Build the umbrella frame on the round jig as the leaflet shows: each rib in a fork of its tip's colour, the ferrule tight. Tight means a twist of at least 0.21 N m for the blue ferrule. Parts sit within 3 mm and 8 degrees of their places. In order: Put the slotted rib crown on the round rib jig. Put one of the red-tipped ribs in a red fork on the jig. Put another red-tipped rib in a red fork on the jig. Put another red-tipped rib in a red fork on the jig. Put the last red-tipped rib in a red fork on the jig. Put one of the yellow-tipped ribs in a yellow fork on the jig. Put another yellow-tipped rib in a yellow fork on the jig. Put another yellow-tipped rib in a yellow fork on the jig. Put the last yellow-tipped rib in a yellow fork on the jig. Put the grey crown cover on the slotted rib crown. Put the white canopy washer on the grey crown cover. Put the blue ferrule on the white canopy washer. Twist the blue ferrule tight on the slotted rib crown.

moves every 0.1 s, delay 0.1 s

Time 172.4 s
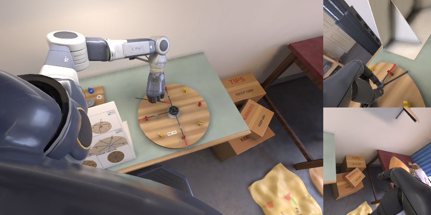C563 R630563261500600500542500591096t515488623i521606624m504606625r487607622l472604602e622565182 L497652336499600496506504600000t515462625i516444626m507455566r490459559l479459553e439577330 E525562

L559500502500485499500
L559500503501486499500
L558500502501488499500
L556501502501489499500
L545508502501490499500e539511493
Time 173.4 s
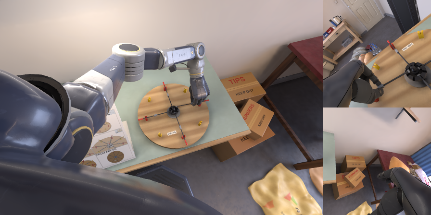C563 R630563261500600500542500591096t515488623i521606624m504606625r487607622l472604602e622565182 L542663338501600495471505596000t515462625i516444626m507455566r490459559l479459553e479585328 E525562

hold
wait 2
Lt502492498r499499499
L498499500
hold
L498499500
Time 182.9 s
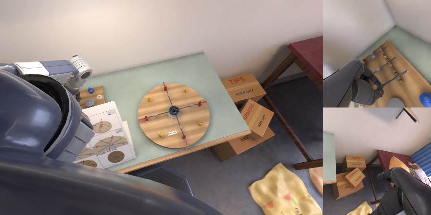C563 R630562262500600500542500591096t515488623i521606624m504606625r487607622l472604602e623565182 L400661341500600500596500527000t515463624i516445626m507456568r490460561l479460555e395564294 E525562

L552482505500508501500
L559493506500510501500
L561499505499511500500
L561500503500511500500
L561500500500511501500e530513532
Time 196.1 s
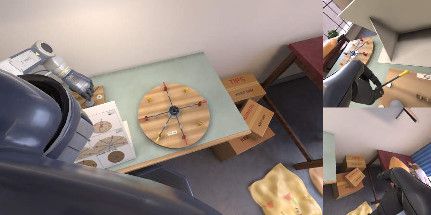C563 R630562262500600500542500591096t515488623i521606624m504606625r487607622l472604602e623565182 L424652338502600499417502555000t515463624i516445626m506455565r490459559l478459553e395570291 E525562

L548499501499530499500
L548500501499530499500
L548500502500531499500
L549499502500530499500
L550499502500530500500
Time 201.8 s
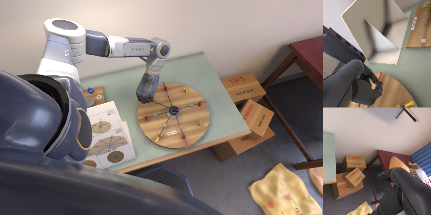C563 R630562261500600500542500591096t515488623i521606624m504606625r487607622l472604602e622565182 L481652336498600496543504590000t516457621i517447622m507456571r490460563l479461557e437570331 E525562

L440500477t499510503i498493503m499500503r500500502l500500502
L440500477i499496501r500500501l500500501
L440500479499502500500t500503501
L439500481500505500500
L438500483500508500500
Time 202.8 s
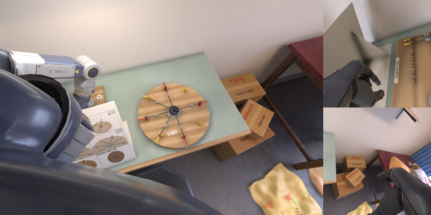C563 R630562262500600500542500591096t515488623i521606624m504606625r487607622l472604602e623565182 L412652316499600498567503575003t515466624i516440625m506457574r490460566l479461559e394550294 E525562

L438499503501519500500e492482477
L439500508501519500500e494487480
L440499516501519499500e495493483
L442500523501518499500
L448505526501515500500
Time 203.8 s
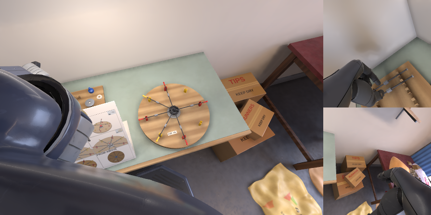C563 R630562262500600500542500591096t515488623i521606624m504606625r487607622l472604602e623565182 L362664330501600499596500529003t515466624i516440625m506457574r490460566l479461559e391557284 E525562

hold
hold
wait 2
L501500499
hold
L501500499
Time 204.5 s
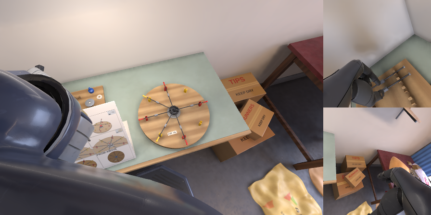C563 R630562262500600500542500591096t515488623i521606624m504606625r487607622l472604602e623565182 L362666330500600500596500529003t515466624i516440625m506457574r490460566l479461559e391558284 E525562

hold
hold
hold
L500505499
L500510499e500514498
L500511499e500515497
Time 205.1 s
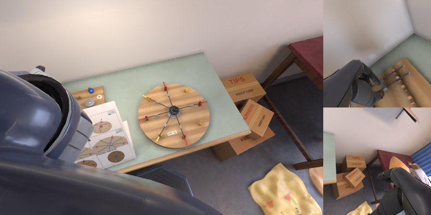C563 R630562262500600500542500591096t515488623i521606624m504606625r487607622l472604602e623565182 L363668330500600500596500529003t515466624i516440625m506457574r490460566l479461559e391561284 E525562

L500510499500499500500e501512498
L500508499e501510499
L500506499e501507500
Le500504499
hold
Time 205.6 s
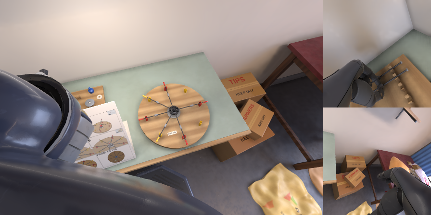C563 R630562262500600500542500591096t515488623i521606624m504606625r487607622l472604602e623565182 L363672330500600500595500530003t515466624i516440625m506457574r490460566l479461559e391565283 E525562

hold
hold
L500500499
Lt500495500i500503500
Lt500494500i500504500
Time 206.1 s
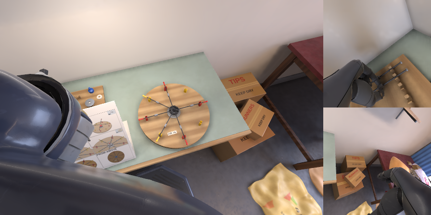C563 R630562262500600500542500591096t515488623i521606624m504606625r487607622l472604602e623565182 L363672330500600500595500530003t515466624i516440625m506457574r490460566l479461559e391565283 E525562

hold
Lt500495500i500504500
Lt500497499i500503499
Lt501494497i501507497m501500497r500500498l500500498
L500498499t501494497r500500497l501500497
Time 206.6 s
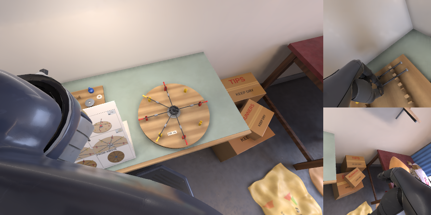C563 R630562262500600500542500591096t515488623i521606624m504606625r487607622l472604602e623565182 L362672330500600500595500530000t515462625i516443626m506457574r490460566l479461559e391565283 E525562

L500490499t501491498i501508498m500500497
L500480499m500500497r500500497l501499497
L502471499500499500500m500500497r500500497
L507466500500497500500m500500497l500500498
L522466501500494500500m500500497r500499498l500499498
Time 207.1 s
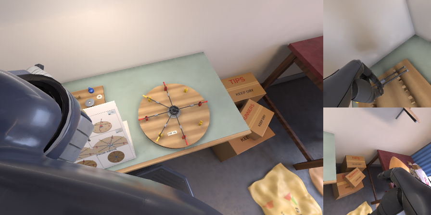C563 R630562262500600500542500591096t515488623i521606624m504606625r487607622l472604602e623565182 L363662330500600500595500531000t515461625i516443626m506456569r490460561l479460555e390559282 E525562

L540471501500491500500
L553482503499489501500
L560493504499488501500m500499498r499499499
L563500503499487500500
L563501502499486500500e512516528
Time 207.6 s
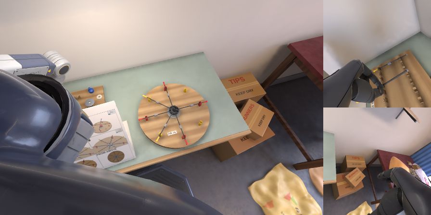C563 R630562262500600500542500591096t515488623i521606624m504606625r487607622l472604602e623565182 L388652332499600500588501548000t515461625i516443626m506456566r490459559l479459553e392552288 E525562

L562500502499486500500e514519528
L562500502499486500500
L562500501499486501500
L562500500499485501500
L562500500500486500500
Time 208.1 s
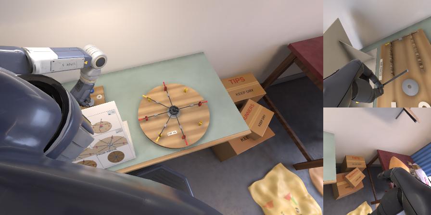C563 R630562262500600500542500591096t515488623i521606624m504606625r487607622l472604602e623565182 L422652333497600498572504569000t515461625i516443626m506455565r490459559l479459553e400561304 E525562

L562500500500487500500
L561500499499487500500e532513529
L561500498499488500500e534509528
L561500498500489500500
L562500498500491499500
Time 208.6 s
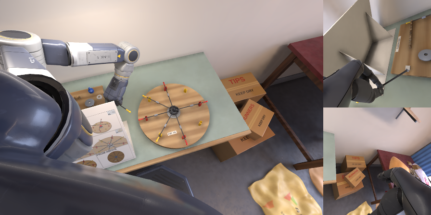C563 R630562261500600500542500591096t515488623i521606624m504606625r487607622l472604602e623565182 L459652333497600496551505586000t515461625i516443626m506455565r490459559l479459553e420570322 E525562

L562499497500494499500
L561500495
L561500494
L561500493
L561499492
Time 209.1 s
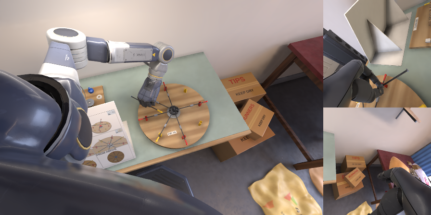C563 R630562261500600500542500591096t515488623i521606624m504606625r487607622l472604602e622565182 L493652331497600495547506588000t515461625i516443626m506455565r490459559l479459553e445576332 E525562

L560499490
L560500488
L559500487
L557499485
L553501484
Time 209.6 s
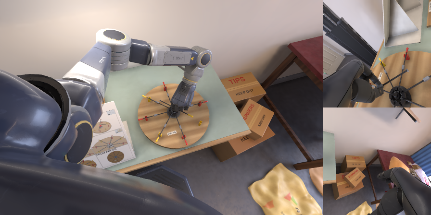C563 R630562261500600500542500591096t515488623i521606624m504606625r487607622l472604602e622565182 L526652324497600495547506588000t515461625i516443626m506455565r490459559l479459553e475578332 E525562

L541511487
L527521491
L512525495
L502524498
L498515500
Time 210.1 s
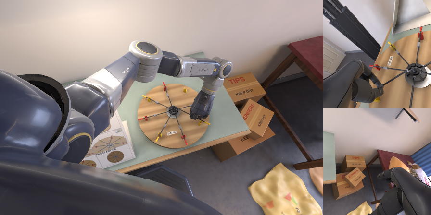C563 R630562261500600500542500591096t515488623i521606624m504606625r487607622l472604602e622565182 L540662320497600495547506588000t515461625i516443626m506455565r490459559l479459553e491583324 E525562

hold
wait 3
L498500500
hold
L498499499
L498499499
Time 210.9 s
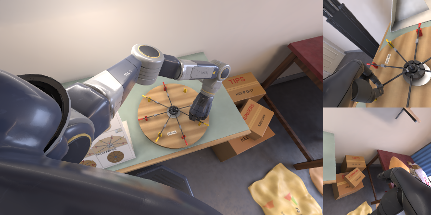C563 R630562261500600500542500591096t515488623i521606624m504606625r487607622l472604602e622565182 L540664320498600496547505588000t515461625i516443626m506455565r490459559l479459553e491584324 E525562

hold
hold
L499503499500499500500
L499507499500497500500
L499507499
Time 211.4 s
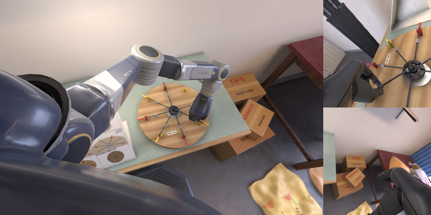C563 R630562261500600500542500591096t515488623i521606624m504606625r487607622l472604602e622565182 L540665320498600495546505589000t515461625i516443626m506455565r490459559l479459553e491584324 E525562

L499505500
L499505500
L498504499
L498502499
hold
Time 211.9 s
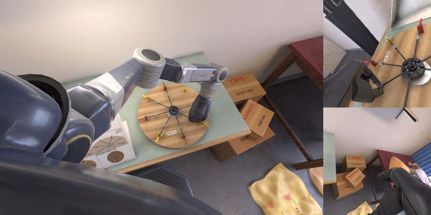C563 R630562261500600500542500591096t515488623i521606624m504606625r487607622l472604602e622565182 L540668320498600495545505589000t515461625i516444626m506455565r490459559l479459553e492586323 E525562

hold
Lt500496499i500504499
Lt500499500i500499500
Lt500501500i500498500
Lt500503500i500497500
Lt500504500i499496500
Lt500508499i499494499m500500502r500500502l500501501
Lt500505499i499497499m500499503l500502503
Li500499500m500501506
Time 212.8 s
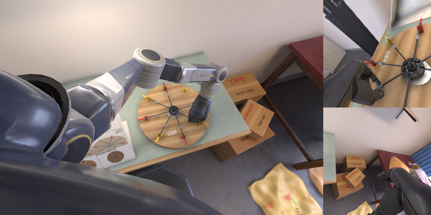C563 R630562261500600500542500591096t515488623i521606624m504606625r487607622l472604602e622565182 L540668320498600495545505589006t515468625i515438625m507455566r490459560l479460554e492586323 E525562

Lr500500502l501502503
Lm500500503r500500502l501501502
Lm500500502r500500502
Lm500500502r500500502l500500501
Lt500499500r500500502
Lm500500502r500500502l500499501
hold
L498491500t500498500i500504499r500501501l500499501
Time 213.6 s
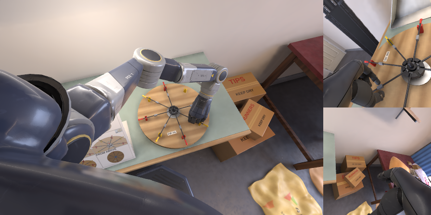C563 R630562261500600500542500591096t515488623i521606624m504606625r487607622l472604602e622565182 L540668320498600495545505589006t515468624i515438626m507456574r490459565l479461559e492586323 E525562

L498476500t501494499i501508498m500500499r500500499l500499500
L489466501t500498499i500503499m499500500r500500501l500500501
L472465504t500501500i500498500r500500501
L455474507i499496501
L443487509t500501501
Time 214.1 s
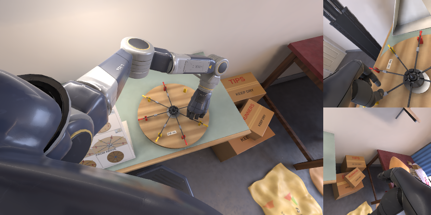C563 R630563261500600500542500591096t515488623i521606624m504606625r487607622l472604602e622565182 L534656321498600496545505589001t515465623i516442624m506456574r490459566l478461560e482580329 E525562

L437496509
L436499509
L436500509e444499496
L436500508
L436501508
